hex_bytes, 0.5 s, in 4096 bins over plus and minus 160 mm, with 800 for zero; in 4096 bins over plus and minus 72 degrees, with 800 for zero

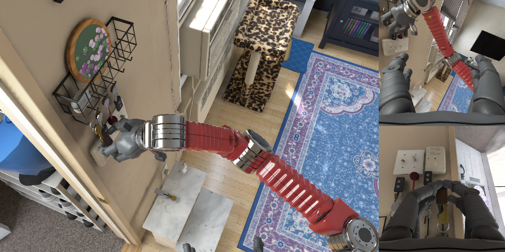R -197 743 384, -67 69 27, -37 0 -93, 0, tips 18 -5 146, 18 8 146, -18 20 146, -18 -20 146. L 75 707 114, -1 7 100, 96 -29 3, 126, tips 18 74 147, 18 -74 147, -18 -74 147, -18 74 147. Camera 2138, 0 86 50, 100 -1 0

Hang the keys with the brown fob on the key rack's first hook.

7B68069147F580E7FFFF2800800800800800800800800800800800800800800800800800800000800800800800800800800800800800800800
